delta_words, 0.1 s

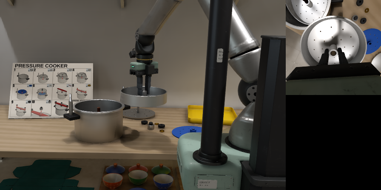R 8 282 1239, 0 100 0, 77 1 64, 27. Base. Camera 498, 0 23 97, 100 -2 0

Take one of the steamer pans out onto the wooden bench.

R right 23 down 47 away 4 tipaway 0 close 27 B500500500
